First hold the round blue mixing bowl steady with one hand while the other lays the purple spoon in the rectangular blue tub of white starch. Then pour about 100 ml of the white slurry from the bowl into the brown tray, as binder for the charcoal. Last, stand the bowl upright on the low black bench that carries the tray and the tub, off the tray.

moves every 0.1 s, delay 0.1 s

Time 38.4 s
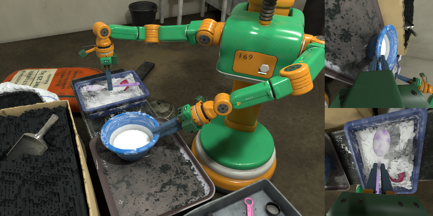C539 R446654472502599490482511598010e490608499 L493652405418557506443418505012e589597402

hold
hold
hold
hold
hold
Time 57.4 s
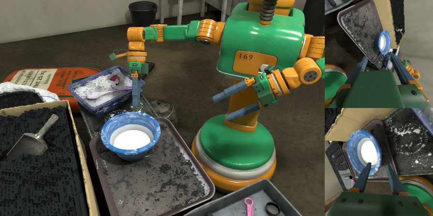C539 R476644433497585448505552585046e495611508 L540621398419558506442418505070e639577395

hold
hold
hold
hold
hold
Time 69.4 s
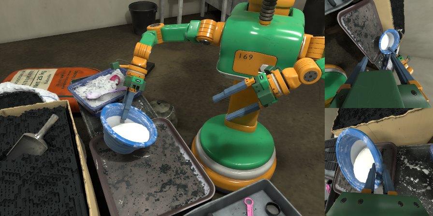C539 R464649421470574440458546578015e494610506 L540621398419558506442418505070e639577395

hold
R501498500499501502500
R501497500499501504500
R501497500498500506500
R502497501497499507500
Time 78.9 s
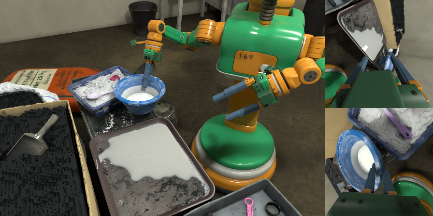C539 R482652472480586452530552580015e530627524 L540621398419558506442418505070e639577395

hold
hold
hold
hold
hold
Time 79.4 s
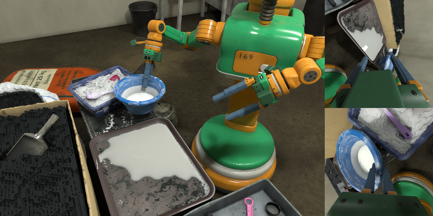C539 R482652472480586452530552580015e530627524 L540621398419558506442418505070e639577395

hold
hold
hold
hold
hold
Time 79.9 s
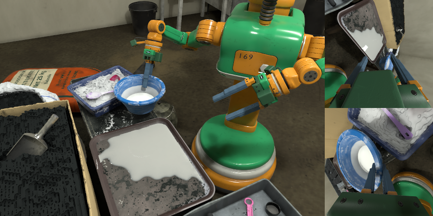C539 R482652472480586452530552580015e530627524 L540621398419558506442418505070e639577395

hold
hold
hold
hold
hold
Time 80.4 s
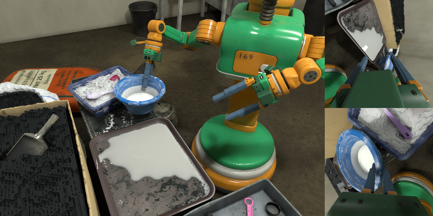C539 R482652472480586452530552580015e530627524 L540621398419558506442418505070e639577395

hold
hold
hold
hold
hold
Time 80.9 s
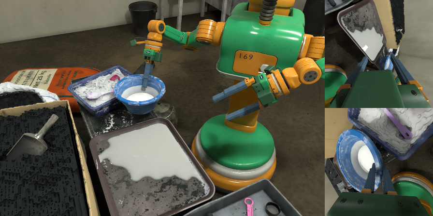C539 R482652472480586452530552580015e530627524 L540621398419558506442418505070e639577395

hold
hold
hold
hold
hold
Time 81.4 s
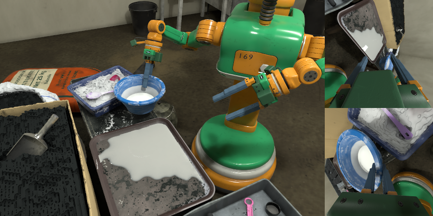C539 R482652472480586452530552580015e530627524 L540621398419558506442418505070e639577395

hold
hold
hold
hold
hold
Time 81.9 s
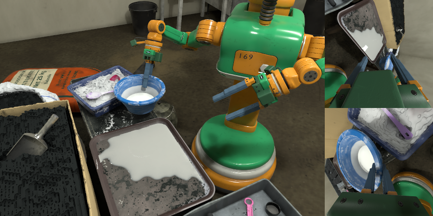C539 R482652472480586452530552580015e530627524 L540621398419558506442418505070e639577395

hold
hold
hold
hold
hold
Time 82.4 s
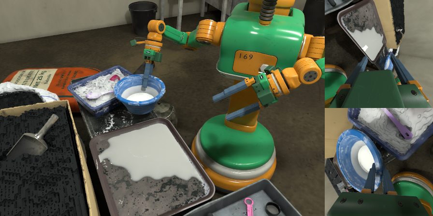C539 R482652472480586452530552580015e530627524 L540621398419558506442418505070e639577395

hold
hold
hold
hold
hold
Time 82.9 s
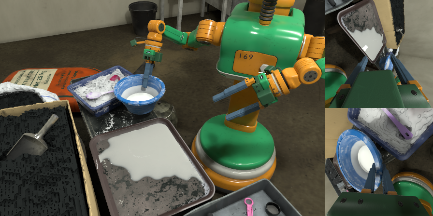C539 R482652472480586452530552580015e530627524 L540621398419558506442418505070e639577395

hold
hold
hold
hold
hold
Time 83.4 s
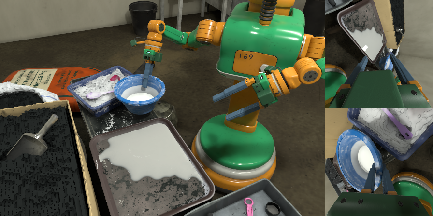C539 R482652472480586452530552580015e530627524 L540621398419558506442418505070e639577395

hold
hold
hold
hold
hold
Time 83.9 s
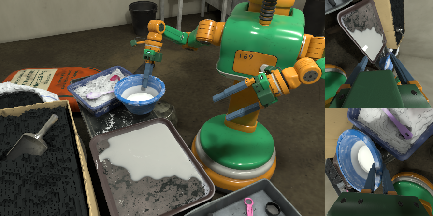C539 R482652472480586452530552580015e530627524 L540621398419558506442418505070e639577395

hold
hold
hold
hold
hold
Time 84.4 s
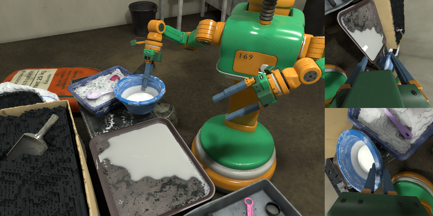C539 R482652472480586452530552580015e530627524 L540621398419558506442418505070e639577395

hold
hold
hold
hold
hold
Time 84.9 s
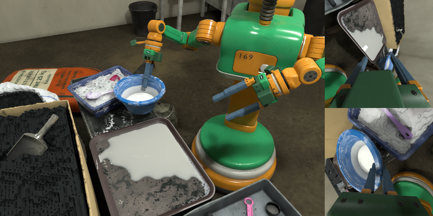C539 R482652472480586452530552580015e530627524 L540621398419558506442418505070e639577395

hold
hold
hold
hold
hold
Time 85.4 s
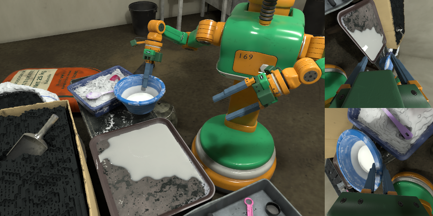C539 R482652472480586452530552580015e530627524 L540621398419558506442418505070e639577395

hold
hold
hold
hold
hold
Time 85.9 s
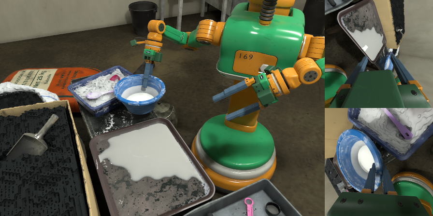C539 R482652472480586452530552580015e530627524 L540621398419558506442418505070e639577395

hold
hold
hold
R502503500
R504508499
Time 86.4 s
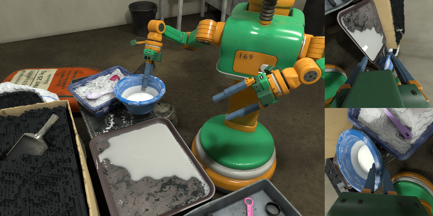C539 R482652472480586452530552580015e531627524 L540621398419558506442418505070e639577395

R504513499
R503515500
R502513500
R502510500
R501505501
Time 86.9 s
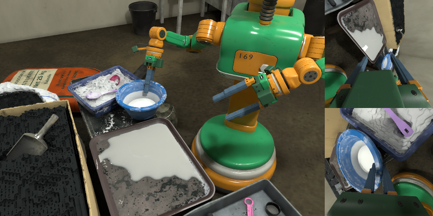C539 R483660472480585452530552580015e535630522 L540621398419558506442418505070e639577395

hold
hold
hold
hold
hold
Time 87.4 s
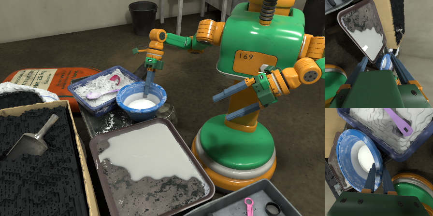C539 R483661472480585452530552580015e536631522 L540621398419558506442418505070e639577395

hold
hold
hold
R501499500
R501500500
